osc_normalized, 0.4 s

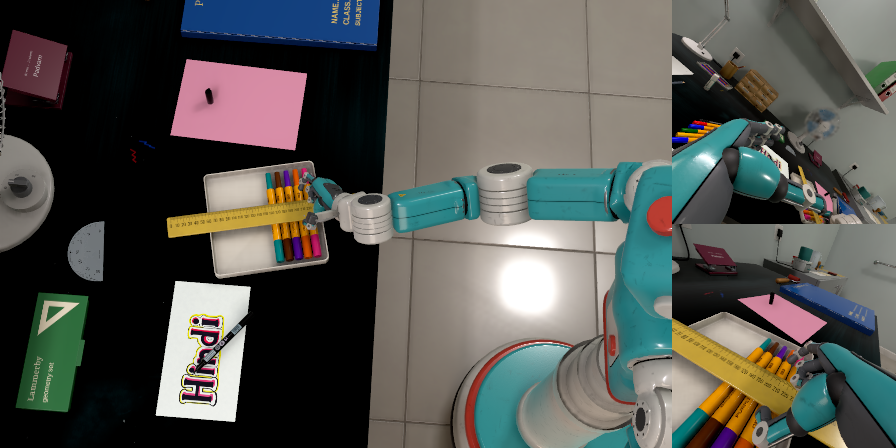R 548 -186 797, 59 13 -80, 22 -98 0, 33, tips 10 2 73, 10 60 74, 4 29 48, -7 26 42, -14 26 40. L 345 236 1006, 42 -89 17, -91 -41 11, 63, tips 10 8 81, 14 -69 82, 3 -70 83, -8 -70 80, -19 -69 68. Camera 483 373 2136, 1 -37 -93, -100 -7 2

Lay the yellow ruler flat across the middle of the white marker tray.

[-0.257, 0.023, 0.388, 0.066, -0.177, 0.243, -0.49, 0.000, -0.029, 0.019, -0.001, 0.031, 0.021, 0.000, 0.000, 0.000, 0.001, 0.006, 0.012, 0.000, 0.000, 0.000, -0.002, -0.002, 0.001, 0.000, 0.000, 0.000, -1.00, 0.000, 0.000, 0.000, 0.000, 0.000, 0.000, 0.000, 0.000, 0.000, 0.000, 0.000, 0.000, 0.000, 0.000, 0.000]
